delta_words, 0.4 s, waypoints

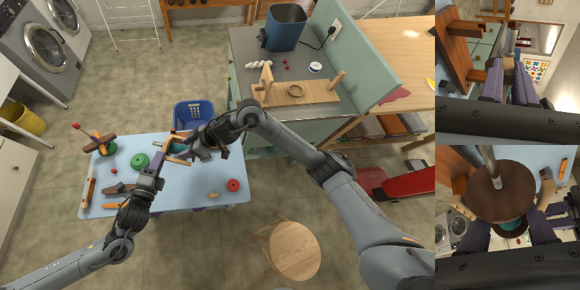R -122 564 256, -71 71 3, -17 -13 -98, 51. L -205 564 224, 19 13 97, 14 -98 11, 17. Base. Camera 1564, 0 90 43, 100 0 0

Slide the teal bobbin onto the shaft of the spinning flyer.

R right 29 up 53 near 20 tipaway 17 ccw 19 tipright 6 L right 1 up 2 away 5 tipnear 6 close 17 B500500500
